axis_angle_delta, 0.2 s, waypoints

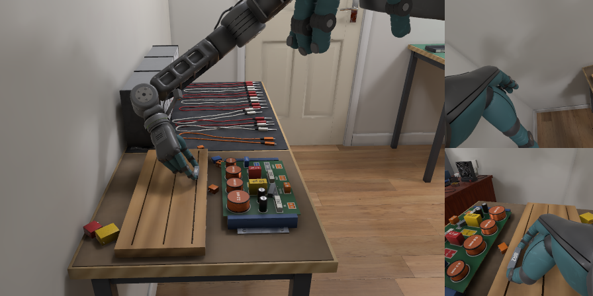R 426 -259 43, -53 24 -81, 42 91 -1, 26, tips 16 19 124, 14 75 125, 7 45 63, -11 44 55. L 449 243 459, 0 0 -100, -100 0 0, 96, tips 15 12 123, 21 -106 124, 4 -106 125, -13 -107 122. Base. Camera 702 497 514, -38 -81 -45, -90 43 -1

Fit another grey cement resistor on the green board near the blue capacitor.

right position: 0.0 0.0 -0.2; gripper: 1.1; thumb: 0.0 1.4 -0.2; index: 0.2 -1.4 -0.3; middle: 0.0 0.0 0.0; ring: 0.0 0.0 0.0
left position: 0.0 0.0 0.0
base: 0.0 0.0 0.0
